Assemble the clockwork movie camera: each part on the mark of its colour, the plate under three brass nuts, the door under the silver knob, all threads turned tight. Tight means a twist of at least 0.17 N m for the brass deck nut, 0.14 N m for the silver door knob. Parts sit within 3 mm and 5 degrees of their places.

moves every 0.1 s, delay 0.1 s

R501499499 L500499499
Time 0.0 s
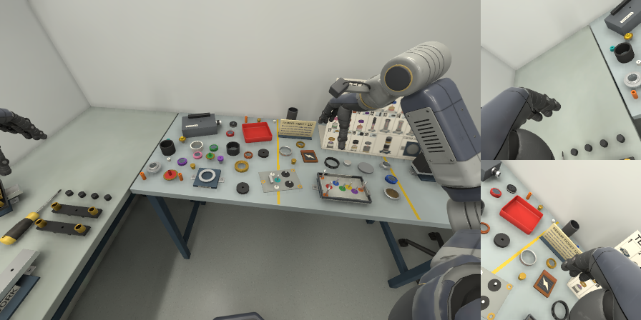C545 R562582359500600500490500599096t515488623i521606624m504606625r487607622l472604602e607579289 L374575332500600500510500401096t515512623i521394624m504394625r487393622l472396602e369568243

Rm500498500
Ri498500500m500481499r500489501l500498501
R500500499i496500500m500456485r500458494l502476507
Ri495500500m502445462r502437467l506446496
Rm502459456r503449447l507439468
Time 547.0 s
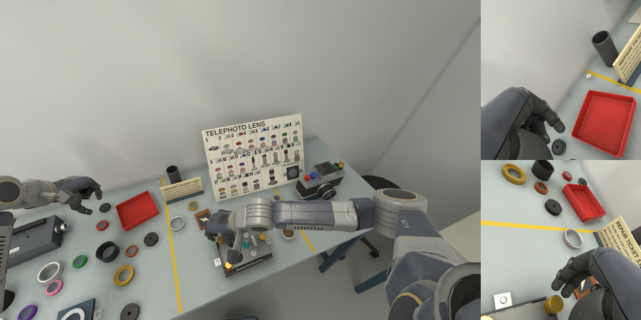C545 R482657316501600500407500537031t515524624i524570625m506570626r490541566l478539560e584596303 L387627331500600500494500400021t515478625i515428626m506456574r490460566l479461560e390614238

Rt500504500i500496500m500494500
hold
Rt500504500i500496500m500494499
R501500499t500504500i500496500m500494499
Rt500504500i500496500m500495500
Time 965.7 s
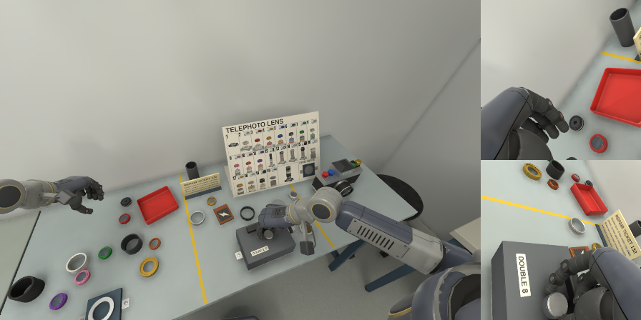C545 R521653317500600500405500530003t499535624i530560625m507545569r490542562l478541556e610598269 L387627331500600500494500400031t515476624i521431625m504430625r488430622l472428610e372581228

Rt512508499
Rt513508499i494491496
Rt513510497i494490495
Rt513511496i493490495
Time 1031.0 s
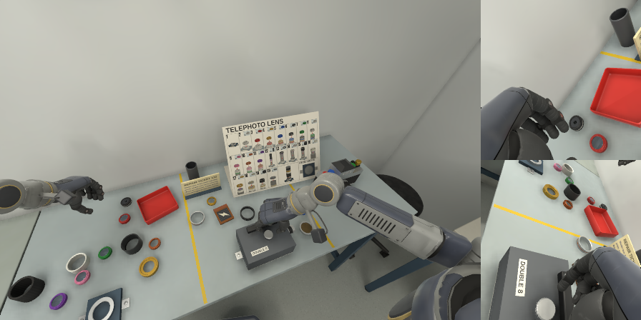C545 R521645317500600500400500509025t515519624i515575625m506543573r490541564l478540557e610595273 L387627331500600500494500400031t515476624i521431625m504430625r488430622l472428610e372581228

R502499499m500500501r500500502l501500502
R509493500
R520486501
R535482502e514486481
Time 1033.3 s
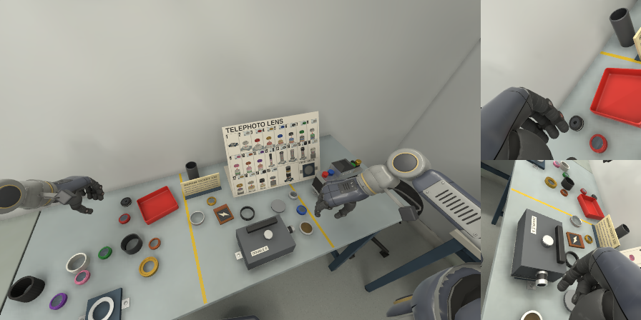C545 R563630322500600500400500509025t515519624i515575625m506543574r490541566l479540559e619584253 L387627331500600500494500400031t515476624i521431625m504430625r488430622l472428610e372581228

hold
hold
hold
hold
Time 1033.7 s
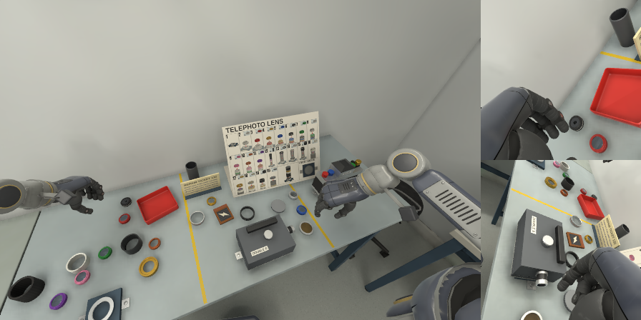C545 R563630322500600500400500509025t515519624i515575625m506543574r490541566l479540559e619584253 L387627331500600500494500400031t515476624i521431625m504430625r488430622l472428610e372581228

hold
hold
hold
hold
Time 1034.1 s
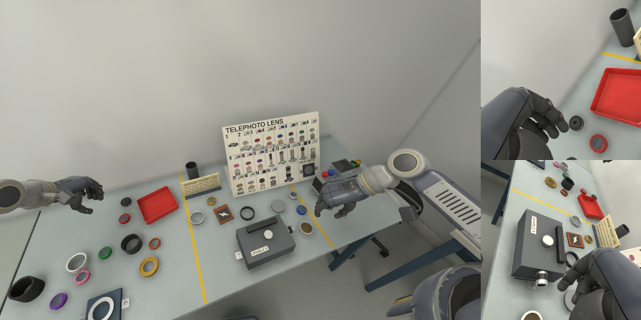C545 R563630322500600500400500509025t515519624i515575625m506543574r490541566l479540559e619584253 L387627331500600500494500400031t515476624i521431625m504430625r488430622l472428610e372581228

done
